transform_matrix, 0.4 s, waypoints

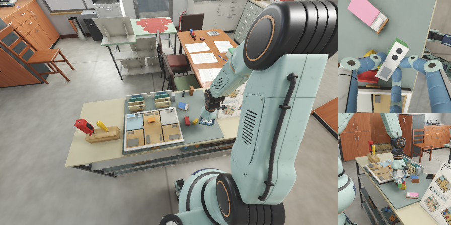R 368 -98 112, -2 -10 -100, -91 42 -3, 21, tips 0 -24 146, 11 11 143, -11 11 143. Base. Camera 39 198 774, 55 -9 -83, -17 -99 0
matrix: -0.416 -0.909 -0.015 0.368 -0.904 0.416 -0.096 -0.098 0.093 -0.026 -0.995 0.112; gripper: 0.021; thumb: 0.000 -0.024 0.146; index: 0.011 0.011 0.143; middle: -0.011 0.011 0.143
base: 0.000 0.000 0.000

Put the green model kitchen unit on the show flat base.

matrix: -0.266 -0.964 0.010 0.426 -0.960 0.265 -0.088 0.033 0.082 -0.033 -0.996 0.116; gripper: 0.006; thumb: 0.000 -0.013 0.142; index: 0.007 0.004 0.140; middle: -0.008 0.005 0.140
